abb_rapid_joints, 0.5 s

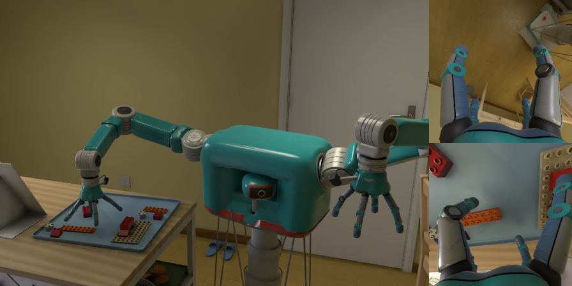R joints 65 101 -73 110 100 -74 -33, 376 -491 60, -1 1 -100, 55 84 0, 90, tips 0 -54 123, 96 0 108, 0 49 123, -94 0 111. L joints 145 93 -124 96 -60 101 -67, 386 447 309, 0 0 -100, 0 -100 0, 126, tips 0 73 123, 73 0 123, 0 -73 123, -73 0 123. Torso joints 401. Base. Camera 1367 673 779, -80 -53 -29, -55 84 0
T_ROB_R: MoveAbsJ [65.0,100.8,-73.3,109.9,100.2,-74.0,-33.4], vmax, fine, tool0;
T_ROB_R: g_MoveTo 89.9;
T_ROB_R: Set_thumb [0.0,-54.4,123.4];
T_ROB_R: Set_index [95.8,0.0,108.5];
T_ROB_R: Set_middle [0.0,48.9,123.1];
T_ROB_R: Set_ring [-94.0,0.0,110.5];
T_ROB_L: MoveAbsJ [145.2,93.2,-123.8,96.1,-59.9,100.5,-66.9], vmax, fine, tool0;
T_ROB_L: g_MoveTo 126.1;
T_ROB_L: Set_thumb [0.0,72.7,123.1];
T_ROB_L: Set_index [72.8,0.0,123.1];
T_ROB_L: Set_middle [0.0,-72.8,123.1];
T_ROB_L: Set_ring [-72.8,0.0,123.1];
Set_torso [401.0];
Set_base [0.0,0.0,0.0];

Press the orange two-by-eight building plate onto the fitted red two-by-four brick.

T_ROB_R: MoveAbsJ [67.3,97.6,-79.2,97.5,101.6,-72.1,-10.9], vmax, fine, tool0;
T_ROB_R: g_MoveTo 56.4;
T_ROB_R: Set_thumb [0.0,-40.3,120.4];
T_ROB_R: Set_index [95.9,0.0,108.4];
T_ROB_R: Set_middle [0.0,29.0,110.8];
T_ROB_R: Set_ring [-96.2,0.0,108.4];
T_ROB_L: MoveAbsJ [145.2,93.1,-123.7,96.1,-59.9,100.6,-66.9], vmax, fine, tool0;
Set_base [0.2,0.0,0.0];
